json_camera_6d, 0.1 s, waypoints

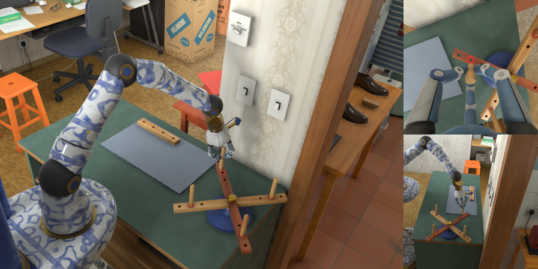R 76 75 1450, 17 67 72, 7 72 -69, 11, tips 0 -14 146, 12 7 146, -11 6 146. Base. Camera 1114, 8 -79 -61
{"arm": {"position": [0.076, 0.075, 1.450], "rotation": [0.982, -0.173, -0.074, 0.074, 0.718, -0.692], "gripper": 0.011, "thumb": [0.000, -0.014, 0.146], "index": [0.012, 0.007, 0.146], "middle": [-0.011, 0.006, 0.146]}, "base": [0.000, 0.000, 0.000]}

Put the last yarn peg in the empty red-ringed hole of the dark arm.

{"arm": {"position": [0.081, 0.077, 1.455], "rotation": [0.983, -0.172, -0.069, 0.079, 0.722, -0.687], "gripper": 0.000, "thumb": [0.000, 0.001, 0.138], "index": [-0.005, -0.005, 0.134], "middle": [0.007, -0.005, 0.134]}, "base": [0.000, 0.000, 0.000]}
